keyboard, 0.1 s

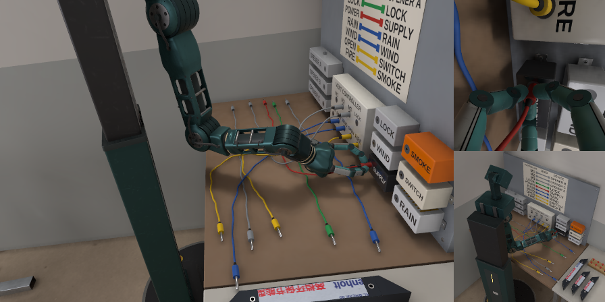R 319 548 747, 97 25 -7, 19 -85 -49, 9, tips 0 -11 152, 12 7 151, -11 7 152. Base. Camera 605, -6 52 85, 99 11 0

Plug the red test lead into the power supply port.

> a2
